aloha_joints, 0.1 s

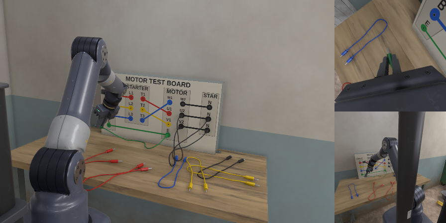R joints -12 42 71 32 56 -77, 600 220 105, 14 48 -87, 96 -28 0, 12. Torso joints 392. Base. Camera -459 -458 503, 92 30 -25, 32 -94 5
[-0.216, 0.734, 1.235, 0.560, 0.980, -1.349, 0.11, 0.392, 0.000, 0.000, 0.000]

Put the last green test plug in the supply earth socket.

[-0.251, 0.721, 1.246, 0.519, 0.887, -1.150, 0.00, 0.392, 0.000, 0.000, 0.000]
